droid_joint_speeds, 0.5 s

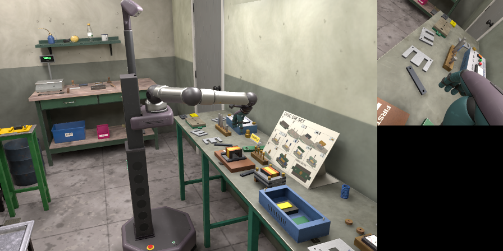R joints 65 83 78 71 -43 82 -91, 528 -177 1005, -4 -1 -100, -2 100 -1, 84, tips 15 -3 125, 21 96 126, 4 96 125, -13 96 122, -28 97 106. Torso joints 813. Base. Camera -168 -1754 1625, 22 92 -33, 97 -25 -4

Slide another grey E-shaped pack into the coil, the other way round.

[-0.23, -0.13, -0.08, 0.41, -0.05, -0.74, 0.84, 0.13, 0.000, 0.000, 0.000, 0.000, 0.000, 0.000, 0.000, 0.000, 0.000, 0.000, 0.000, 0.000, 0.000, 0.000, 0.000, 0.001, 0.000, 0.000, 0.000]
